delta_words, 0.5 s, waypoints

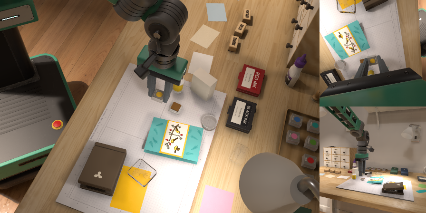R 39 772 539, -1 100 0, -92 -1 40, 31. Camera 842, 4 84 54, 100 -5 0

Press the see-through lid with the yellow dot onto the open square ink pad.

R right 49 down 5 near 4 cw 2 close 11
